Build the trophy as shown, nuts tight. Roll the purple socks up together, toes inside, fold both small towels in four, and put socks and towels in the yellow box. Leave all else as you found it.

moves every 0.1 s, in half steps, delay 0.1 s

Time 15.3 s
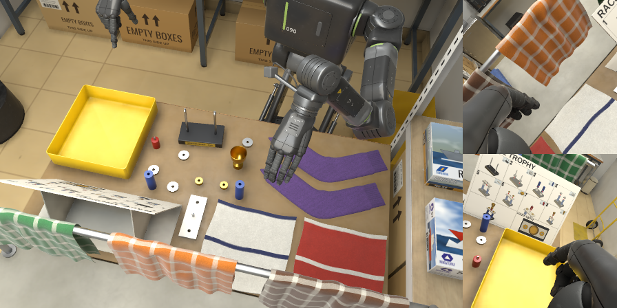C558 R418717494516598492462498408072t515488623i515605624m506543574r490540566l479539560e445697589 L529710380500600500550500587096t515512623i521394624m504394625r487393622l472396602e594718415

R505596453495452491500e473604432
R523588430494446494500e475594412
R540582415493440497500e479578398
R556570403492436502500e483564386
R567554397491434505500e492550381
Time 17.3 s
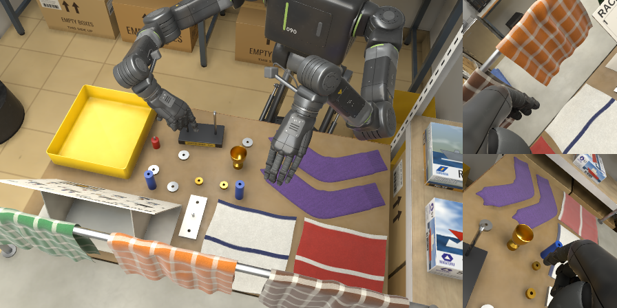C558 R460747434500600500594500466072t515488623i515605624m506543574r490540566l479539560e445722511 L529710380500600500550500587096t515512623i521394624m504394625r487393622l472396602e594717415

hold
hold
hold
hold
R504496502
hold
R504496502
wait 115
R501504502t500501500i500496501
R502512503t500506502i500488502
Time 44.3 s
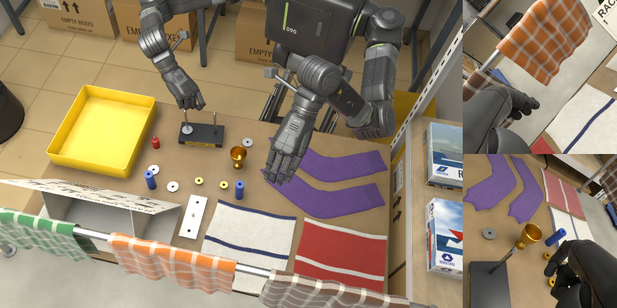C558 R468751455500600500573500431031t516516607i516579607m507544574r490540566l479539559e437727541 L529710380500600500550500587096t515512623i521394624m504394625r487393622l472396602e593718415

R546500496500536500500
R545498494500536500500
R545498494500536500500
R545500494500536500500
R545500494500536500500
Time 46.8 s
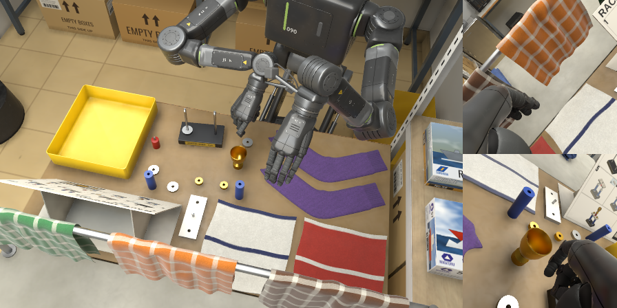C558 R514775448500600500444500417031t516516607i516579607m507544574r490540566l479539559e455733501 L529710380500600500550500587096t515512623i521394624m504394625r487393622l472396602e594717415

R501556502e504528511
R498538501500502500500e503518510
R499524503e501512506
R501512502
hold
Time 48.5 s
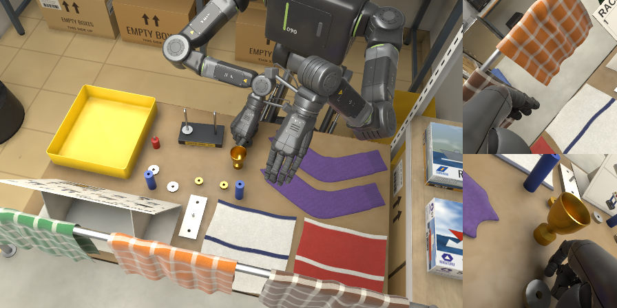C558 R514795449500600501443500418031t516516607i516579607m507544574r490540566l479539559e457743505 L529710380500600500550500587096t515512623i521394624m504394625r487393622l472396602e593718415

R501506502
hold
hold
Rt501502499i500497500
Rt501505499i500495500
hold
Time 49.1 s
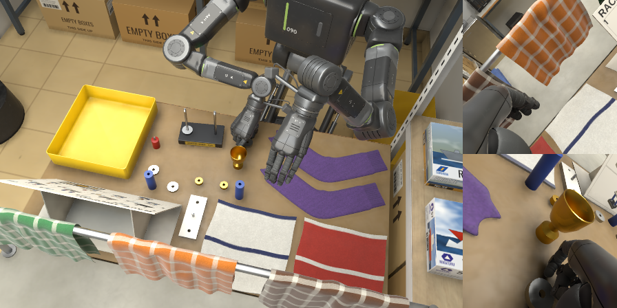C558 R514796449500600501443500418029t516517607i516577607m507544574r490540566l479539559e457744505 L529710380500600500550500587096t515512623i521394624m504394625r487393622l472396602e593718415

Rt501505500i501495500
Ri501495500
hold
Rt500501500i500496501
Rt500501500i500496501
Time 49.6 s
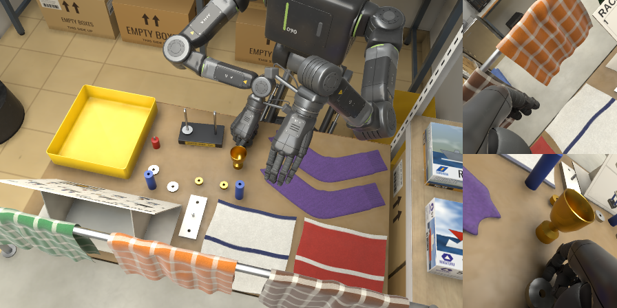C558 R514796449500600501443500418019t517523606i517570607m507544574r490540566l479539559e457744505 L529710380500600500550500587096t515512623i521394624m504394625r487393622l472396602e593718415

Rt500503500i500496501
Rt500501499i500499499
Rt500503499i500498499m500500497r500500497l500500498
hold
Rt500504499i500496499m500500497l501500497
Ri501495499m500500497r500500497
Rm500500497l501501498
Rm500500497r499500497l500500498
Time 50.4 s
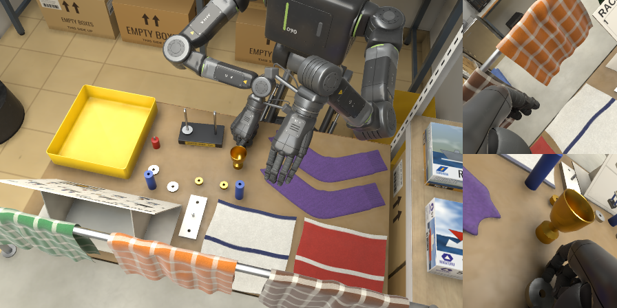C558 R514796449500600500443500418017t517524606i517568607m507544570r491540562l479539556e457744505 L529710380500600500550500587096t515512623i521394624m504394625r487393622l472396602e593718415

hold
Rm500500497r500501498l500500498
R501496502
R501494502
R501490502m500501499r499501498l500501499
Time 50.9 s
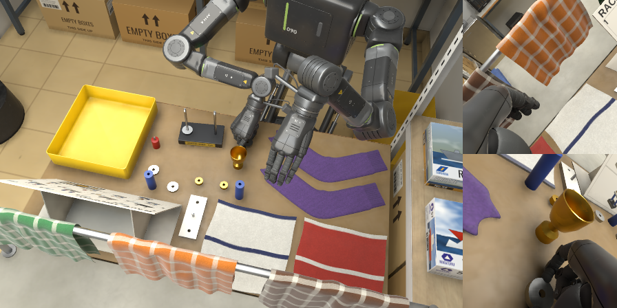C558 R514796449500600501443500418017t517524606i517568608m507544565r490541559l479540553e457744505 L529710380500600500550500587096t515512623i521394624m504394625r487393622l472396602e593718415

R501484502
R501482502
R501482502
R499482503e495486496
R500478500500498500500
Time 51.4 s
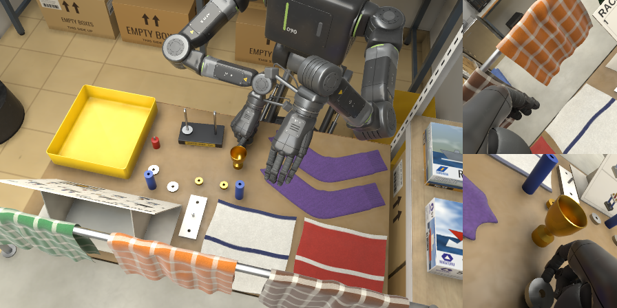C558 R514793449500600500443500418017t517524606i517568608m507545565r490542557l478541552e457743504 L529710380500600500550500587096t515512623i521394624m504394625r487393622l472396602e593718415

R500470500500496500500
R501460502500494500500
R499448503500492500500
R501436502498492501500
R501426502500492500500e488460491
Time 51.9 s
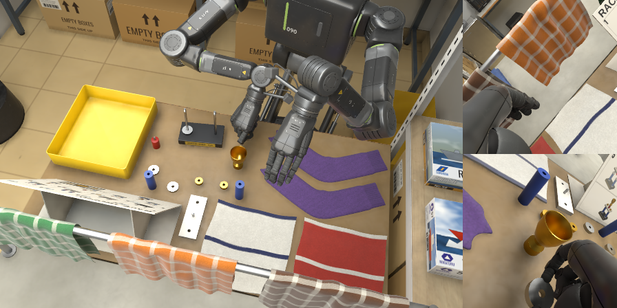C558 R514784449500600500447500415017t517524606i517568608m507545565r490542557l478541552e455738503 L529710380500600500550500587096t515512623i521394624m504394625r487393622l472396602e594718415

R501420502500490500500e488452488
R501418502500488500500
R501416502500488500500
R497420502500488500500
R490428503500486500500
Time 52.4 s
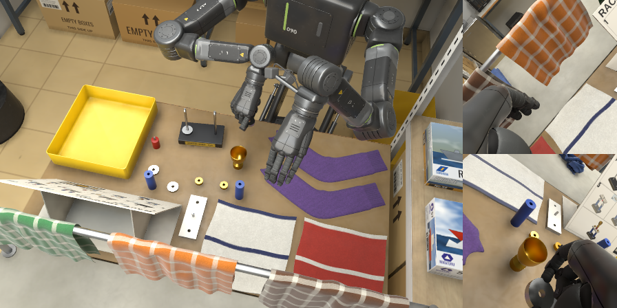C558 R514764449500600500454500411017t517524606i517568608m507545565r490542557l478541552e453728501 L529710380500600500550500587096t515512623i521394624m504394625r487393622l472396602e594718415

R478446506500480500500
R461466509500474500500
R444484512500468500500
R437492512500466500500e449486594
R435496513500464500500e453486600
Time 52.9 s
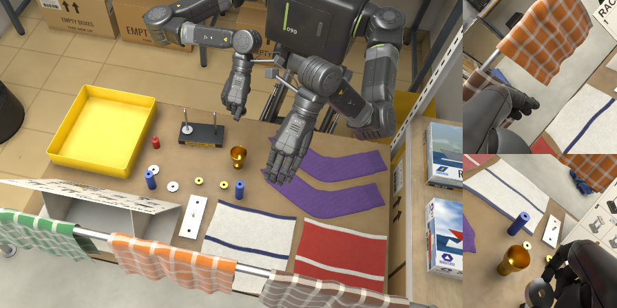C558 R505754450500600500474500403017t517524606i517568608m507545565r490542557l478541552e445721511 L529710380500600500550500587096t515512623i521394624m504394625r487393622l472396602e593718415

R435498513499464498500
R440498513499466498500
R443498511500470500500
R457502510500476500500
R471508506500482500500
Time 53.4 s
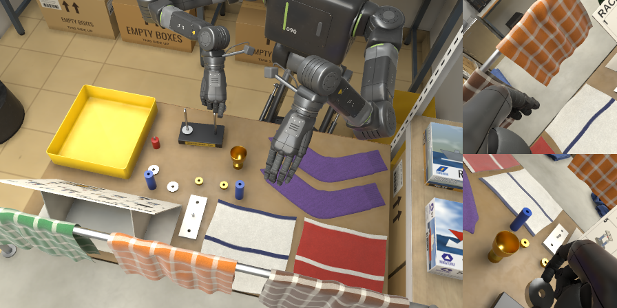C558 R489754453500600500502500400017t517524606i517568608m507545565r490542557l478541552e436718534 L529710380500600500550500587096t515512623i521394624m504394625r487393622l472396602e594718415

R484512505500490500500
R494512501500496500500
R501510502
hold
hold
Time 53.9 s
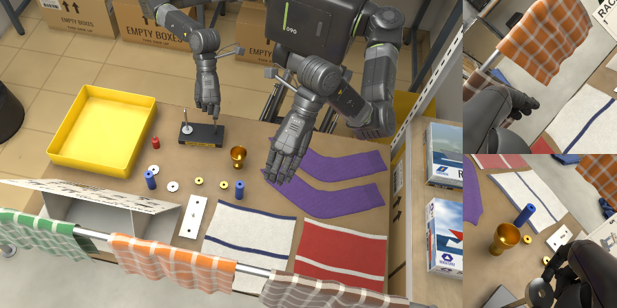C558 R486757453500600500509500400017t517524606i517568608m507545565r490542557l478541552e436719540 L529710380500600500550500587096t515512623i521394624m504394625r487393622l472396602e594718415

hold
R501500502
R501502502
R501506502
R503506501
R503506501
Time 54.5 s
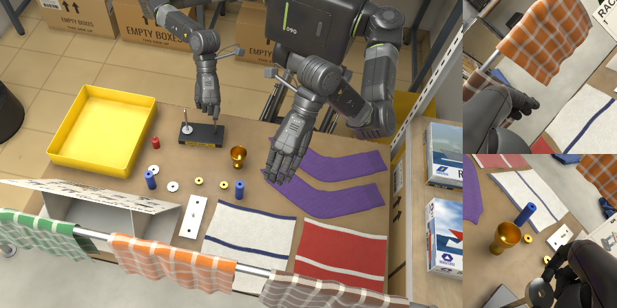C558 R486759454500600500509500400017t517524606i517568608m507545565r490542557l478541552e436719540 L529710380500600500550500587096t515512623i521394624m504394625r487393622l472396602e594718415

R504504502
R502504503
R501506502
R501506502t501503500i500495498r500501500
R503508501
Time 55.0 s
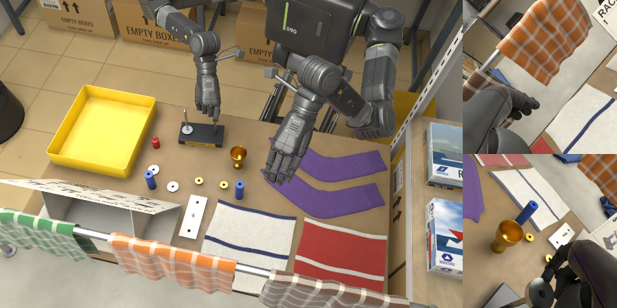C558 R486760454500600500509500400017t517524606i517568608m507545565r490542557l478541552e436720540 L529710380500600500550500587096t515512623i521394624m504394625r487393622l472396602e594718415

R503508501
R503510501
R503510501
R501510502
R501508502
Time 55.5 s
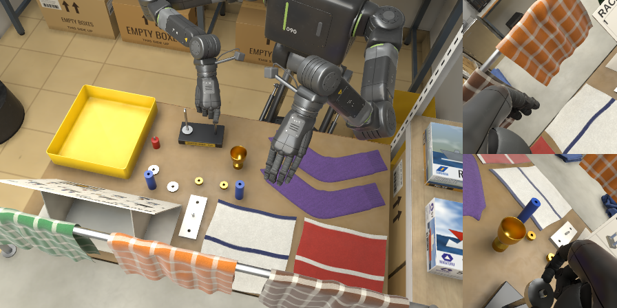C558 R486763454500600500509500400017t518524607i517568608m507545565r490542558l478541552e436722540 L529710380500600500550500587096t515512623i521394624m504394625r487393622l472396602e594718415

R501504502
R503502501
hold
hold
hold
Rt500502499i500498499
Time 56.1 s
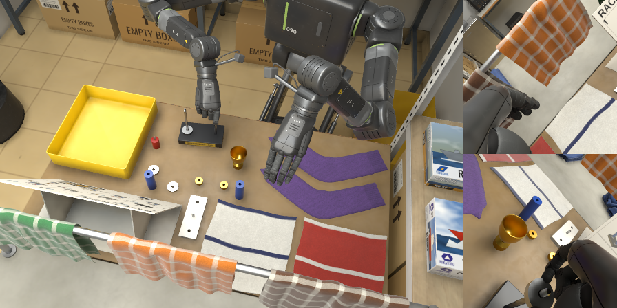C558 R486765454500600500509500400017t518524607i517568608m507545565r490542558l478541552e436722540 L529710380500600500550500587096t515512623i521394624m504394625r487393622l472396602e594718415

Rt500501500i500499500
Rt500499500i500501500
Rt500498500i500502500
Rt500497500i500502500
Rt500496500i500503500
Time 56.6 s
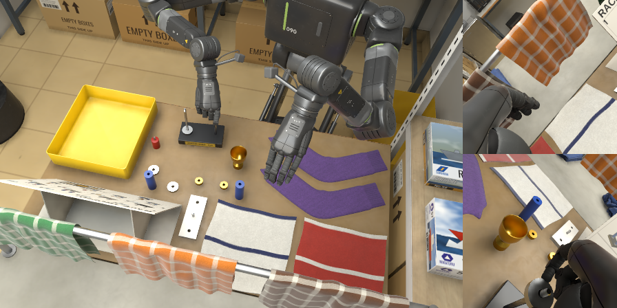C558 R486765454500600500509500400020t518522607i517570608m507545565r490542558l478541552e436722540 L529710380500600500550500587096t515512623i521394624m504394625r487393622l472396602e594718415

Rt499493501i499508500m500499504r500499502l500499502
Rt498495500m500499506r500498504l501498503
Rm500499507r500498504l501498503
Rm500500505r500498504l501498503
Rl500500502
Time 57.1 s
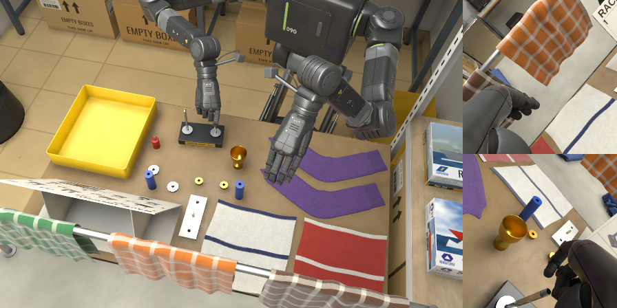C558 R486764454500600500509500400030t516516607i516578608m507543571r490540562l479539556e436722540 L529710380500600500550500587096t515512623i521394624m504394625r487393622l472396602e594718415

Rm500500502r500500502l500500502
Rr500500502
Rl501500502
Rr500500502
Rr500501501l500501501
hold
R501496502
R501486502
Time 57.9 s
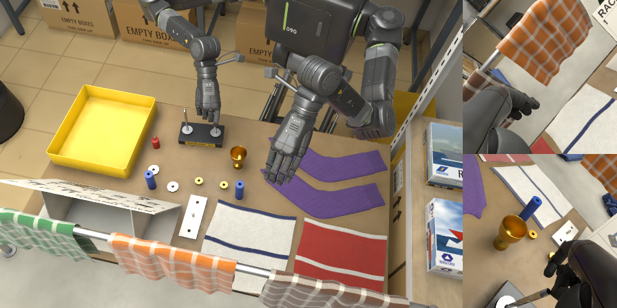C558 R486764454500600500509500400030t516516607i516578608m507543574r490540566l478539559e436722540 L529710380500600500550500587096t515512623i521394624m504394625r487393622l472396602e594718415

R503476501
R503464501
R503456501
R503452501
R503456501
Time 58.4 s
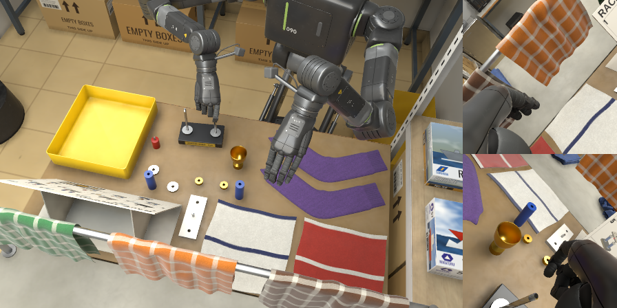C558 R486757454500600500509500400030t516516607i516578608m507543574r490540566l478539559e436720540 L529710380500600500550500587096t515512623i521394624m504394625r487393622l472396602e594718415

R503466501e499480494
R503476501
hold
R501494502
hold
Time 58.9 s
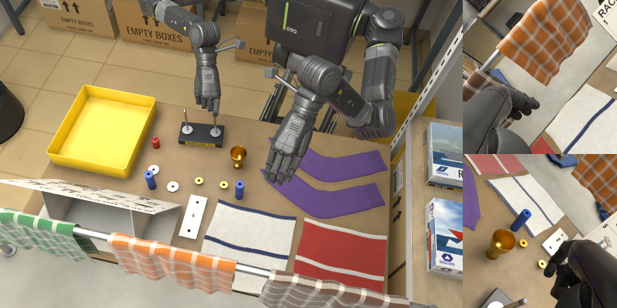C558 R486751454500600500509500400030t516516607i516578608m507543574r490540566l478539559e435716539 L529710380500600500550500587096t515512623i521394624m504394625r487393622l472396602e594717415

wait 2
R503498501
Rt501498503i500503505m499500504
Rt502492512i501512514m499502521
Rt501482516i504521516m498522542
Rt497477511i506521509m500555544
Rt499483504i506513502m501553527
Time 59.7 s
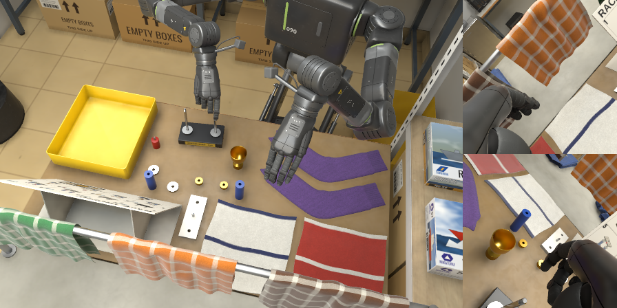C558 R486751454500600500509500400058t517502622i518597624m505554609r490540566l478539559e435716539 L529710380500600500550500587096t515512623i521394624m504394625r487393622l472396602e594717415

Rt500490500i504505500m502535509
Rt500496499m501517500
Ri501500500
R502498499t499504501i500497501m500499499
R505498492500498500500t500510502i500492501m500490500
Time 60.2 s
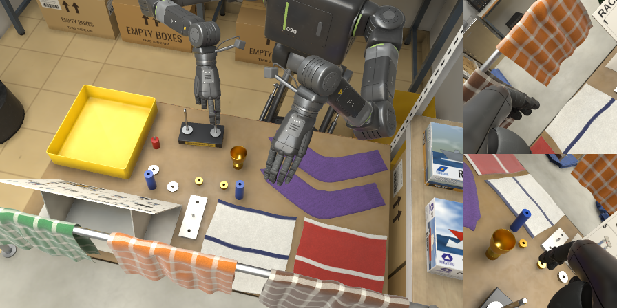C558 R486751454500600500509500400096t515488623i523605625m506605626r490540566l478539559e435716539 L529710380500600500550500587096t515512623i521394624m504394625r487393622l472396602e594717415

R509500483t500515502i500489501m500489500
R513502471500496500500m500488500
R517504462500494500500t500507500i501496498m500489500
R520506455500494500500i501494499m500488500
R522506454498494501500t499502498i500491499m500488500
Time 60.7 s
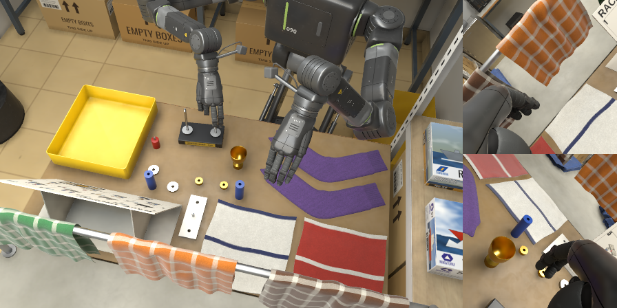C558 R489752447500600500512500401070t516504626i524592626m506587626r490540566l478539559e436717533 L529710380500600500550500587096t515512623i521394624m504394625r487393622l472396602e594717415

R520504455498494501500t500508499i500489500m500495500
R520504455500494500500t500510500i500489500m500495500
R519504454500494500500t500511500i500495500
R521506453500494500500t500504500i500496500
R521506453498492501500t500503500
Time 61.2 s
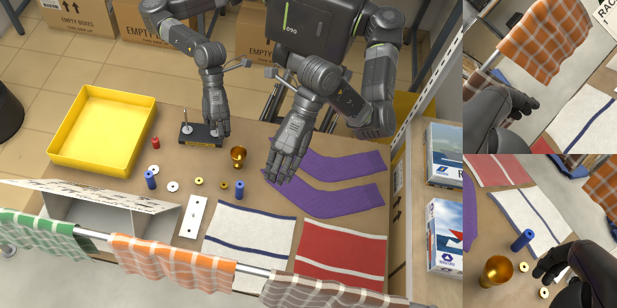C558 R493754435500600501518501402047t515515625i524578625m506577626r490540566l478539559e440719521 L529710380500600500550500587096t515512623i521394624m504394625r487393622l472396602e594717415

R521504453498492501500i500497500m500498500
R520504455498494501500t500507499i500496499m500496499r500500498l501500498
R520504455500494500500t500501500i500499500m500499500r500500501l501500500
R519506454500494500500i500502500m500502500r500500501l500500501e521498462
R519506454498494501500l500500501
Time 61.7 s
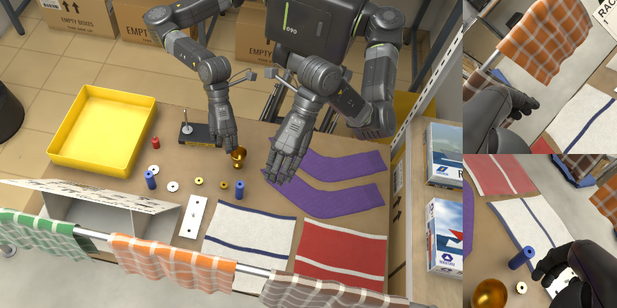C558 R498756423500600501523501403040t515519624i524574625m506574625r490540566l479539559e445720510 L529710380500600500550500587096t515512623i521394624m504394625r487393622l472396602e594717415

R519504454498494501500
R519506454499494498500
R519506454499494498500
R519506454498494501500
R520504455498494501500
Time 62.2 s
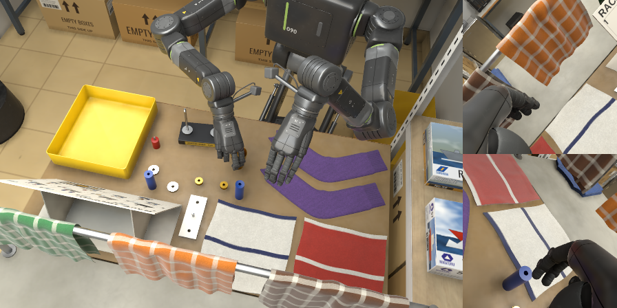C558 R502758411500600501529500404044t515517625i524576625m506577625r490540566l479539560e452720500 L529710380500600500550500587096t515512623i521394624m504394625r487393622l472396602e594717415

R518504456498494501500
R516510460500494500500
R514516466500494500500
R512524474
R509528480497498499500
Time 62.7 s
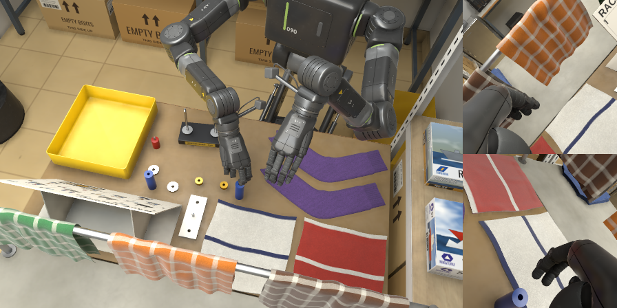C558 R506761400500600501534501406044t515517625i524576625m506577625r490540566l479539560e460721491 L529710380500600500550500587096t515512623i521394624m504394625r487393622l472396602e594717415

R506532490
R502530496498498501500
R500524500
R498516501500500500500
R499506503
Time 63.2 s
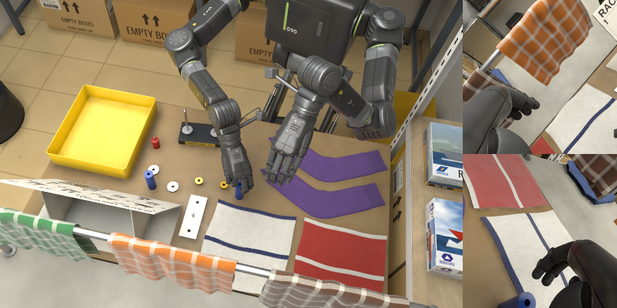C558 R507768398500600500535500406044t515517625i524576625m506577625r490540566l479539560e463725490 L529710380500600500550500587096t515512623i521394624m504394625r487393622l472396602e594717415

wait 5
R499498503
hold
R499498503
hold
hold
R499504503
R499510503
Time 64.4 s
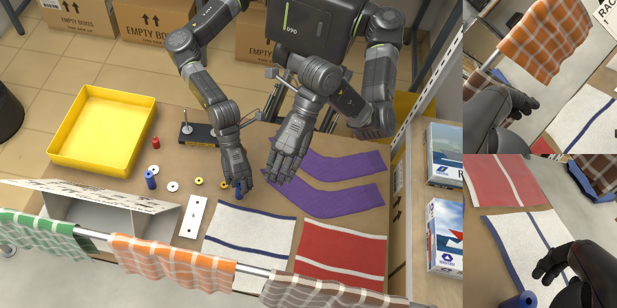C558 R507769398500600500535500406044t515517625i524576625m506577625r490540566l479539560e462726490 L529710380500600500550500587096t515512623i521394624m504394625r487393622l472396602e594717415

R497518502
R498524501e502506499
R499526503
R499522503
R499514503
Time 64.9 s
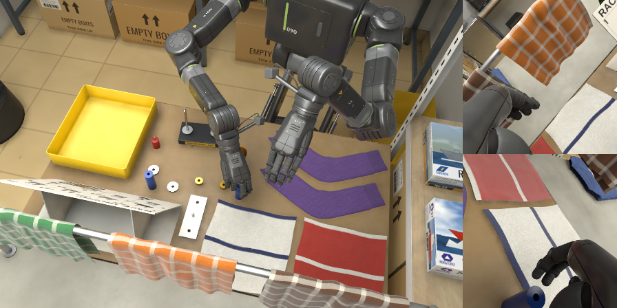C558 R507775398500600500535500406044t515517625i524576625m506577625r490540566l479539560e463727490 L529710380500600500550500587096t515512623i521394624m504394625r487393622l472396602e594718415

R498508501
R499504503
hold
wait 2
Rt500506500i500495500m500495500
hold
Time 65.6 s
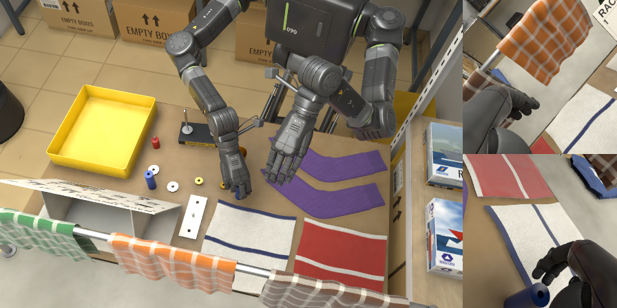C558 R506777398500600500535500406044t515517625i524576625m506577625r490540566l479539560e463729491 L529710380500600500550500587096t515512623i521394624m504394625r487393622l472396602e594718415

Ri500495500m500495500
Rt500505500i500495500m500495500
Rt500504500i500495500m500495500
Rt500504500i500495500m500495500
Rt500505500i500495500m500495500
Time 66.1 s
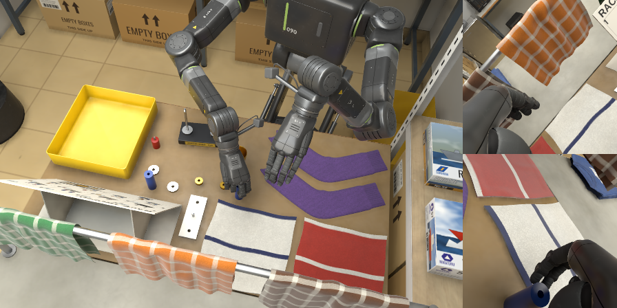C558 R506777398500600500535500406028t515525625i524568625m506568625r490540566l479539560e463729491 L529710380500600500550500587096t515512623i521394624m504394625r487393622l472396602e594718415

Rt500505500i500495500m500495500
Rt499500500i499500500m500495500
Rt500504499i499498499m500498499
Rt501510497i499496499m500497498r500500498l500500498
Rt501513497i500495499m500497498r500500497l501500497
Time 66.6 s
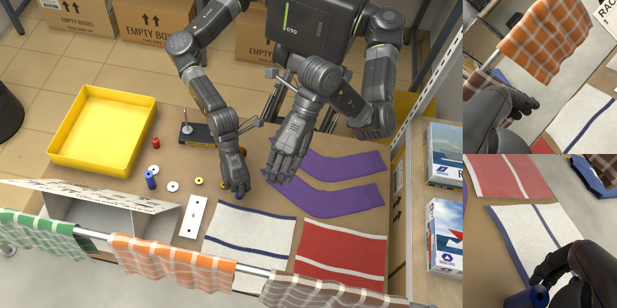C558 R506777398500600500535500406022t515527625i523565625m506563626r490540566l479539560e463729491 L529710380500600500550500587096t515512623i521394624m504394625r487393622l472396602e594718415

Rt501511497r500500497
Ri499494498m500495498r500500497l501501497
Rr500500497
Rt501510497r500500497l500500498
Rt501511497m500495498r500500497l500500498
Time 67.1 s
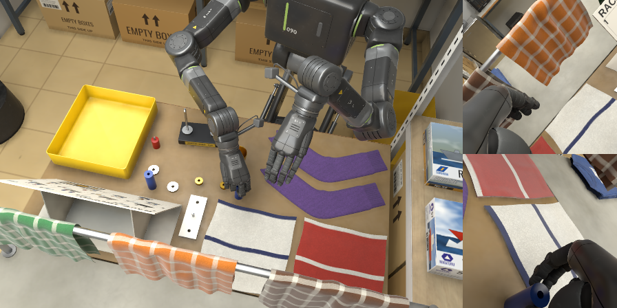C558 R506777398500600500535500406020t515529624i524565625m506564625r490540562l479540555e463729491 L529710380500600500550500587096t515512623i521394624m504394625r487393622l472396602e594718415

R501496502l500500498
R501488502t501512497i499493498r500501497l500501498
R501476502m500494498l500501498
R501464502
R499452503r500501499l500501499
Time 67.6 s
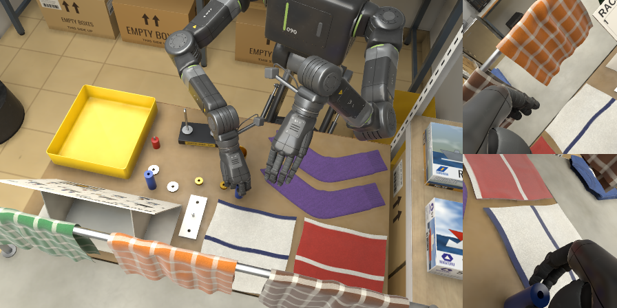C558 R506774398500600500535500406020t515529624i524565625m506564625r490541557l479541552e463728491 L529710380500600500550500587096t515512623i521394624m504394625r487393622l472396602e594718415

R499440503t501513497
R501430502r499501499
R499424503r499501499
R500422507t501514496
R495430519i499492498r500501499e485462506
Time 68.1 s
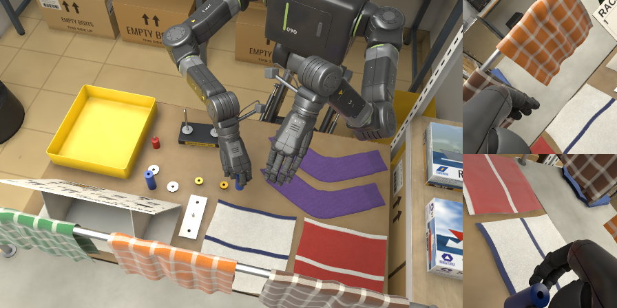C558 R506759398500600500535500406020t515529624i524565625m506563625r490542556l478542551e462721490 L529710380500600500550500587096t515512623i521394624m504394625r487393622l472396602e594718415

R490440534
R481454553
R476464565
R474470574
R474474574
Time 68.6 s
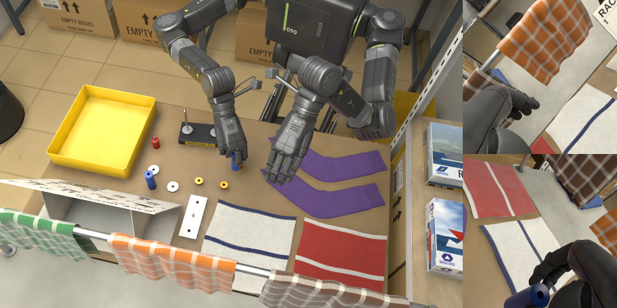C558 R502747409500600500534500406019t515529624i524564625m506564625r490543556l478542551e454715496 L529710380500600500550500587096t515512623i521394624m504394625r487393622l472396602e594718415

R474472574
R475472575
R475474575
R475474575
R475474575e470486562
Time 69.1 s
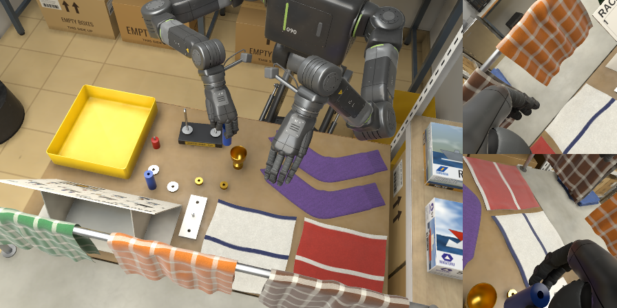C558 R496741427500600500534500406019t515529624i524564625m506564625r490543556l478542551e444714510 L529710380500600500550500587096t515512623i521394624m504394625r487393622l472396602e594718415

R475472575e472484563
R476474573e475486564
R476480573
R477488567
R480496561
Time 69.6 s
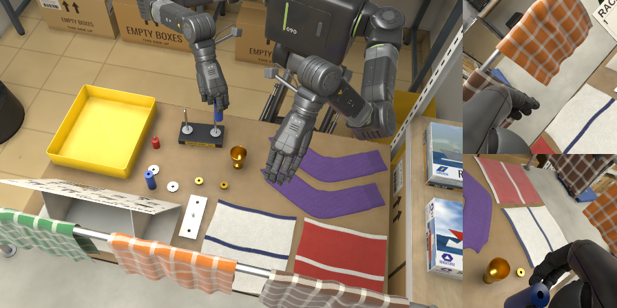C558 R489735446500600500534500406019t515529624i524564625m506564625r490543556l478542551e437711527 L529710380500600500550500587096t515512623i521394624m504394625r487393622l472396602e594718415

R486506546
R491510528
R497514514
R500512504
hold
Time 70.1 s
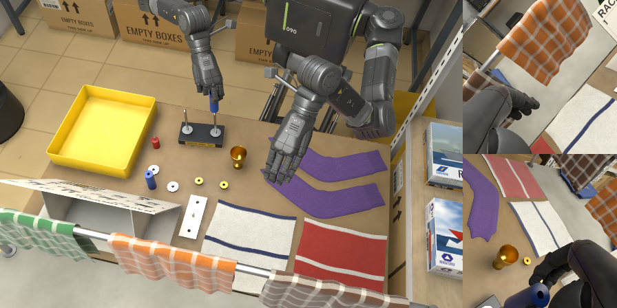C558 R486737454500600500535500406019t515529624i524564625m506564625r490543556l478542551e435712538 L529710380500600500550500587096t515512623i521394624m504394625r487393622l472396602e593718415

R503500501
hold
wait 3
R504498500
hold
hold
